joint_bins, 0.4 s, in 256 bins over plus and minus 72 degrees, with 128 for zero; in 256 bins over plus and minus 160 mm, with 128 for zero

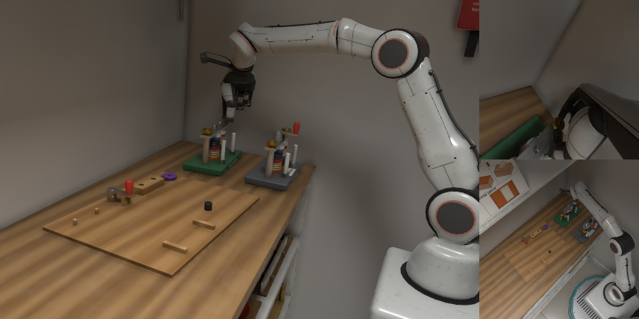R joints 12 26 71 -50 69 39, 742 -225 976, 1 0 -100, 52 -85 0, 11, tips 23 42 155, 25 87 157, 9 62 90, -14 59 81, -31 58 73. Torso joints 362. Base. Camera 168 930 1276, 39 -87 -31, -90 -43 9

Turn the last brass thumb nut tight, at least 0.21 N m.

126 131 123 121 139 136 26 127 120 130 127 135 130 128 127 129 128 127 130 128 127 129 128 128 128 128
